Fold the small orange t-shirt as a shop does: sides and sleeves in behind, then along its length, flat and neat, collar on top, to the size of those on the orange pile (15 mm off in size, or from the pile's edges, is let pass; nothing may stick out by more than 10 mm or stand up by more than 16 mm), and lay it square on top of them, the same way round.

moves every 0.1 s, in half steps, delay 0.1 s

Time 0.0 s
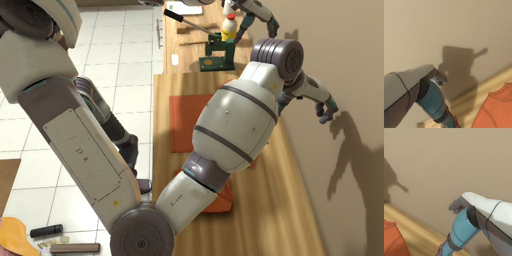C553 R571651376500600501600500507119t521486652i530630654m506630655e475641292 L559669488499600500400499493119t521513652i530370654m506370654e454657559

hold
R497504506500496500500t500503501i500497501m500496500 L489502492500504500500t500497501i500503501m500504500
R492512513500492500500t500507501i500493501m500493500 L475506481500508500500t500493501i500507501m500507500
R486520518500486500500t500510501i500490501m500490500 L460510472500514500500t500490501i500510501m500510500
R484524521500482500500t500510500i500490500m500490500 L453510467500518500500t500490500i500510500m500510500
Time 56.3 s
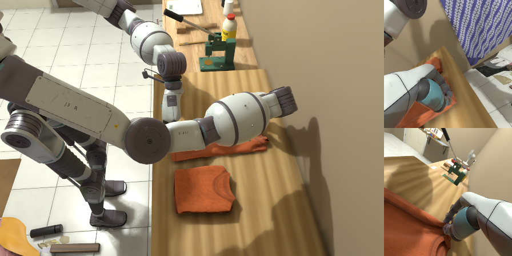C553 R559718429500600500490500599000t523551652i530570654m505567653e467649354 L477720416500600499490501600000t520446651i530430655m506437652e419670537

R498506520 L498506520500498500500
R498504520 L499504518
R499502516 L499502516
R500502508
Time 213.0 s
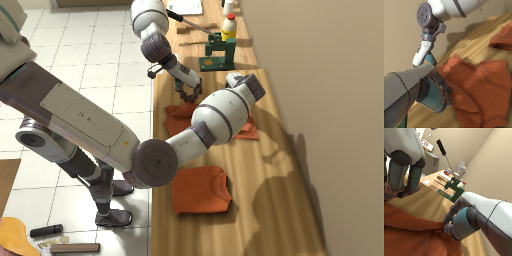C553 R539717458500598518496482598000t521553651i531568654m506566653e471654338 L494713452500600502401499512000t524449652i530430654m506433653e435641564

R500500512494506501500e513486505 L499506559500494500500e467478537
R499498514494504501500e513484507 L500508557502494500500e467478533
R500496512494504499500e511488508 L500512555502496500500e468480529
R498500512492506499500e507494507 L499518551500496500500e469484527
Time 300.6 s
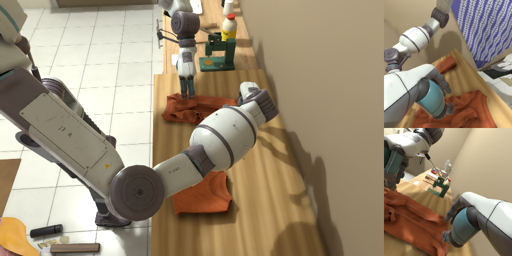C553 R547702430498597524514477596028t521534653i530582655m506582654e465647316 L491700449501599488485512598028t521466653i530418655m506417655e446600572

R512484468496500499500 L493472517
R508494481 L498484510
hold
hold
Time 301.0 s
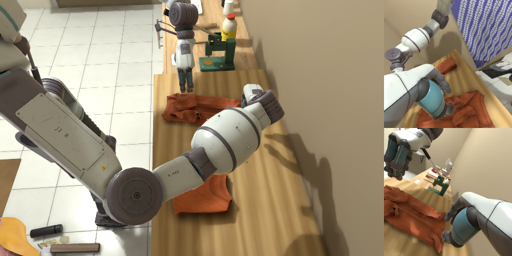C553 R549700425498598521514479597028t521534653i530582655m506582654e465644313 L490695452501599489484511598028t521466653i530418655m506417655e442596575

hold
R491498492498504502500t500499500i500501500m500501500 L509500508t500497500i500502500m500502500
R483496483500510502500t500495500i500505500m500505500 L515500515500504500500t500494500i500505500m500505500
R478496478500512502500t500492500i500508500m500508500 L523500521500506500500t500494500i500505500m500505500
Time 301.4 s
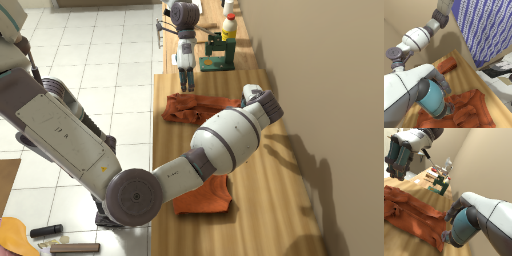C553 R548700424498598520516480597029t521533653i530583655m506583654e465644312 L492695453501599490485510598026t521465653i530419655m506419655e442596575

R474498477499514504500t500490500i500510500m500510500e479488459 L528502524500506500500t500499500i500501500m500501500e500502500
R470496476499516504500t500489500i500510500m500511500 L536502525502506498500t500493498i500504499m500502499
R468496478499518504500t500490500i500509500m500509500 L540504526502506498500t500499500i500502500m500502500
R463496481499520506500 L542506524500508500500t500497499i500502499
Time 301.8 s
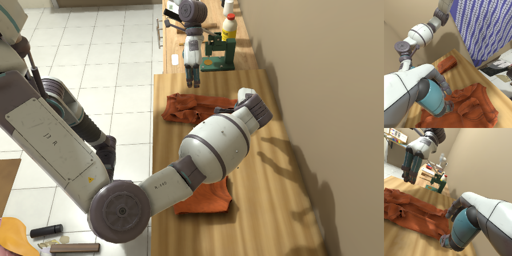C553 R542699419498598520528481594054t521521653i530595655m506596654e460641304 L498695458501600490490510599015t522458653i530424654m506422654e442597576

R459498482499520506500 L546508525500508500500t501493498i500505498m500503499
R456500486499522506500 L551510522502508500500t500501500i500499500m500501500
R455498490499524506500 L554512518502510498500i500498501e522512480
R454500495499524506500 L556514515502510498500e527512477
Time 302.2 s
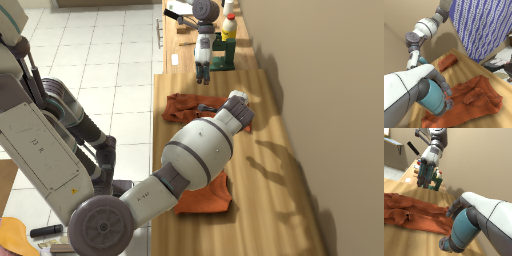C553 R533698415497598519544484588062t521517653i530599655m506599654e453639295 L509697463500600490496510599010t522456652i530426654m506425654e444601574

R453500499499524506500 L557514513500510498500e529514475
R452504505499524508500 L555518508500510500500
R453502512499526506500 L560516505502508498500
R454504516499526506500 L561518501502508498500
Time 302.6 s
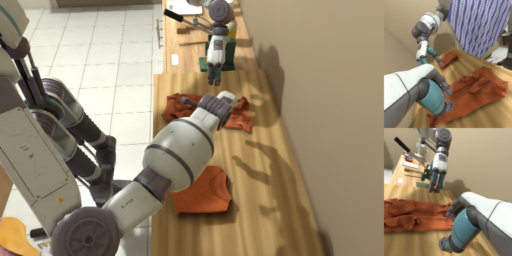C553 R522699415496598519560487579062t521517653i530599655m506599654e447639289 L521700466500600490504510599014t521459653i530424654m506424654e450605568

R456508518499526508500 L556522496502508498500
R459510521499526506500 L554520492502508498500e536516458
R463510526499524506500 L552518491500508498500e537512456
R464512528497524506500 L549518491500506498500
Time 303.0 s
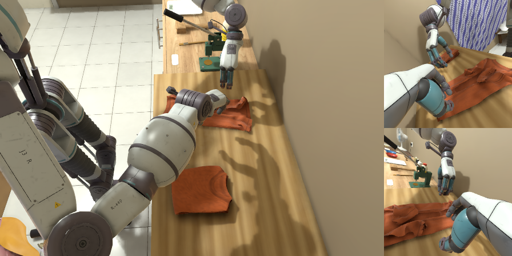C553 R514700419495598519574490567062t521517653i530599655m506599654e441645290 L532704465500600491510509599014t521459653i530424654m506424654e458610559

R468514529497524506500 L542520492502506498500
R474514528499522506500e493538525 L536516491
R478516529499522504500e497536528 L530512491500504498500
R480518529497520504500e496538532 L517508495
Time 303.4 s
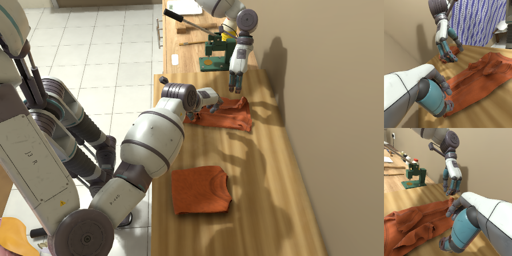C553 R507703425494598520586495551062t521517653i530599655m506599654e439654295 L542708463500600491515509599014t521459653i530424654m506424654e464613551

R483516525497518504500
R487514524497516504500
R490516522497516504500 L498500500
R494516519499514504500
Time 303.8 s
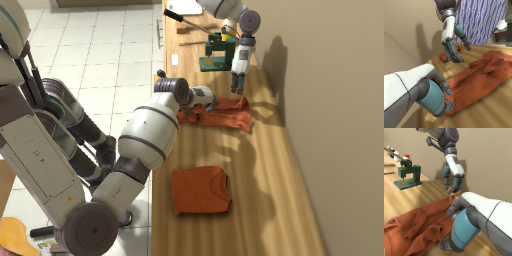C553 R504706430494598519592498540062t521517653i530599655m506599654e438661302 L544708462501600491516509598014t521459653i530424654m506424654e465614549

R497514516500510502500
hold
hold
R498498500500500500500
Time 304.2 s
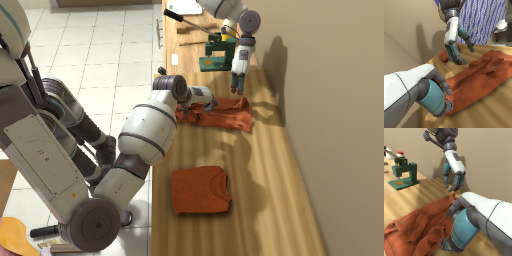C553 R503709434493598519594500533062t521517653i530599655m506599654e437666306 L544709462501600491516509598014t521459653i530424654m506424654e465614549

hold
hold
hold
R500508500t500501500i500499500m500499500
R500516502
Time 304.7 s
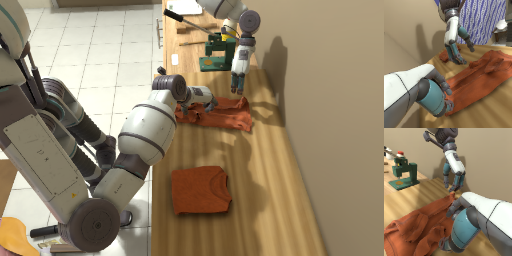C553 R503709434493598519595500533062t521517653i530599655m506599654e437666306 L544708462501600491516509598014t521459653i530424654m506424654e465614549

R500522502
R500524502
R498526500
R498528500
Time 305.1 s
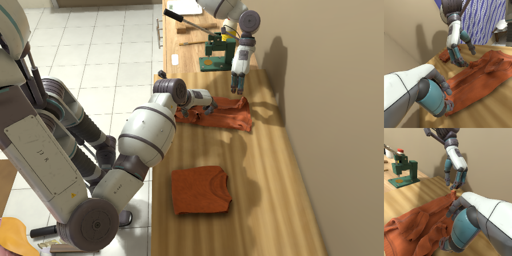C553 R503714434493598519594500533060t521517653i530598655m506598654e436667307 L544708462501600491516509598014t521459653i530424654m506424654e465614549

R500526502
R500526502
R500522500e498502502
R500518500e498500500
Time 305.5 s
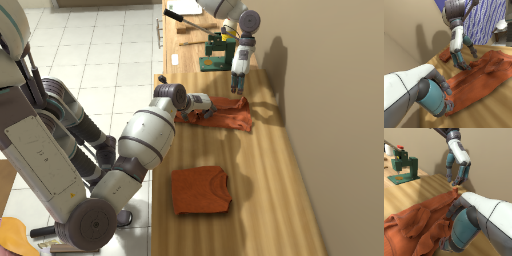C553 R503719434493598519594500533060t521517653i530598655m506598654e434669308 L544708462501600491516509598014t521459653i530424654m506424654e465614549

hold
R498504500
hold
Rt500503500i500497500m500497500
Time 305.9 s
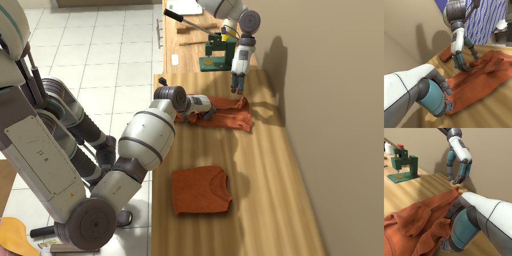C553 R502722434493598519594500533060t521517653i530598655m506598654e434669308 L544708462501600491516509598014t521459653i530424654m506424654e465614548

Rt501506500i500496500m500498500
Rt500501500i500499500
Rt500503500i500497500m500499500
Rt500510499i500492499m500496499
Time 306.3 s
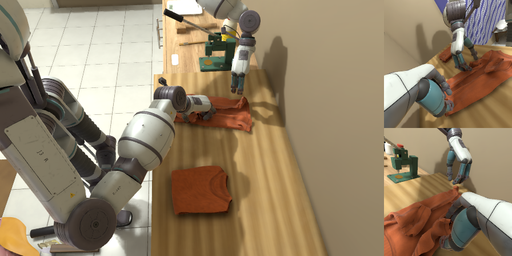C553 R502722434493598519594500533055t521521653i530596655m506596654e434669308 L544708462501600491516509598014t521459653i530424654m506424654e465614548

Rt500502500i500497500m500497500
Rt500505500i500496500m500497500
Rt500497500i500502500
Rt500501500i500499500m500498500
Rt500503500i500497500m500499500
Rt501512498i500491498m500497499
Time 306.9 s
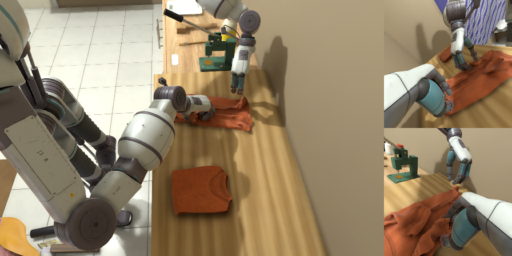C553 R503722434493598519594500533045t521526653i530591655m506592654e434669308 L544708462501600491516509598014t521459653i530424654m506424654e465614548

Rt501519496i500487497m500494499
Rt502523494i500484496m500491498
Ri500489498
Rt501513496i500490498m500493499
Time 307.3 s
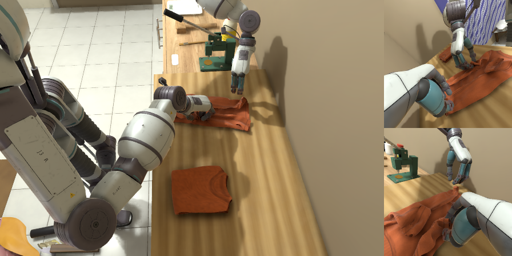C553 R503721434493598519594500533016t523545649i530577652m506585653e434669308 L544708462501600491516509598014t521459653i530424654m506424654e465614548

Rt500505500i500495500
Rt500507498i500493498m500495499
Rt500506499i500493499m500496500
Rt501508498i500491498m500496500
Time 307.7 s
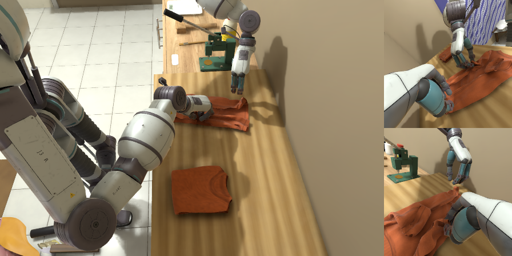C553 R503721434493598519595500533002t523552648i530572652m506578652e434669308 L544708462501600491516509598014t521459653i530424654m506424654e465614548

Rt501507498m500497500
Rt501513495i499487496m500495499
Ri499488496
Rt502516494i499486495m500496499
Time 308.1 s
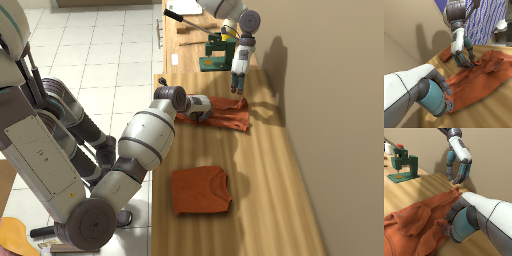C553 R503721434493598519595500533000t522552649i530570653m506573651e434669308 L544708462501600491516509598014t521459653i530424654m506424654e465614548

Rt503517493i499485494m500496499
Rt503517493i499484494m500497500
Rt503518493i500483494m500498500
Ri500482493m500498500
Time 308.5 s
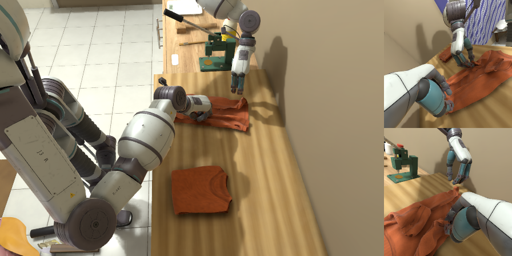C553 R502721434493598519594500533000t521554649i529571653m506568651e434669308 L544708462501600491516509598014t521459653i530424654m506424654e465614548

Rt503518493m500498500
Rt503518492i499481493m500498500
Rt503519492m500498500
hold
Ri499480492m500498499
Rt503520491m500497499
hold
R500492500498504500500i498480492
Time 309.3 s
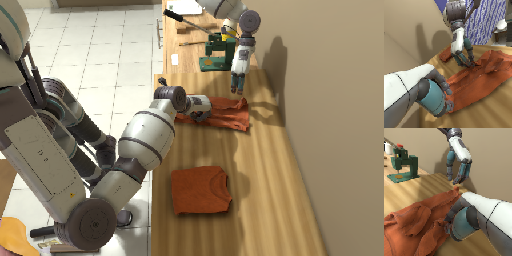C553 R503721434493598519594500533000t521555650i531569654m506564651e434669308 L544708462501600491516509598014t521459653i530424654m506424654e465614548

R500484500498506500500
R499478504498508500500
R497476507496508499500t505521491
R496476511494510499500
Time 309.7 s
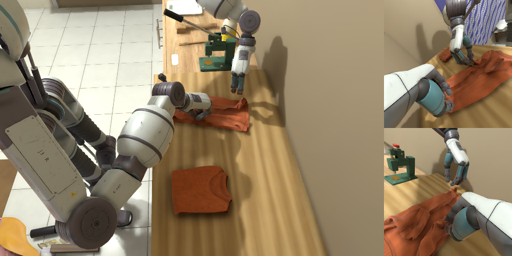C553 R502718434494598518596500528000t520555650i529569655m506564651e434670309 L544708462501600491516509598014t521459653i530424654m506424654e465614548

R495476513494512499500i500479491
R495478517492512499500
R494480519492510499500t504521491
R494484521494510499500m501497499
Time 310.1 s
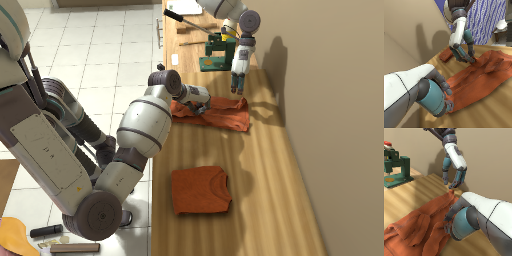C553 R501713437497599514598500520000t521556650i533569655m506564651e436672314 L544708462501600491516509598014t521459653i530424654m506424654e465614548

R494488523494510499500e516512535
R494492521494508499500m500497499
R495492517496508499500
R498496510t504521491
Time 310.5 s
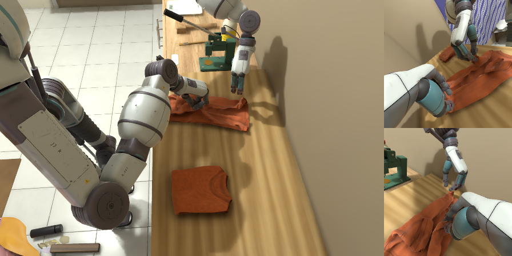C553 R500710442498599511599500513000t521556650i533569655m506564651e438675322 L544709462501600491516509598014t521459653i530424654m506424654e465614548

R499498506 L500500500
hold
hold
Ri496479491
hold
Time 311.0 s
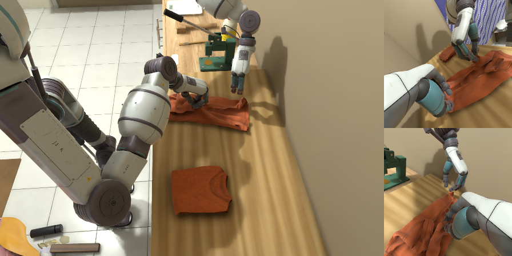C553 R500710443498599510599500512000t521556650i533569655m506564651e439676324 L544708462501600491516509598014t521459653i530424654m506424654e465614548

R502502500498502500500
R506506501494504499500m501497499
R512510502490506500500i498478491
R517514505488510500500
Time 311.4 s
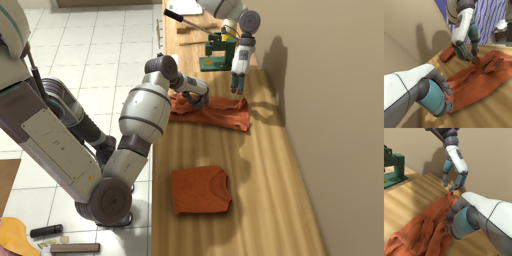C553 R501711443499600508600500510000t520556650i531569655m506564652e440676325 L544708462501600491516508598014t521459653i530424654m506424654e465614548

R519516510486512499500m500496498
R518518512484514499500t504522490
R516518513482514501500
R515518515480514500500
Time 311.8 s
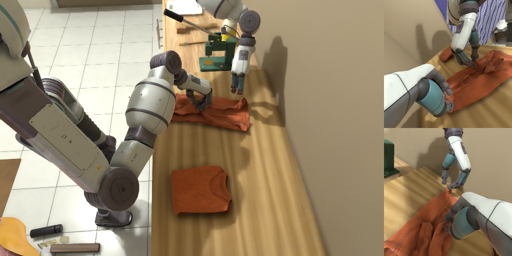C553 R505715444499600497600501500000t521556651i532569655m506564651e443678334 L544709462501600491516508598014t521459653i530424654m506424654e465614548

R513518517482514499500
R511518518484512499500
R509516518484510499500e519500548
R505512515488510500500e519498542
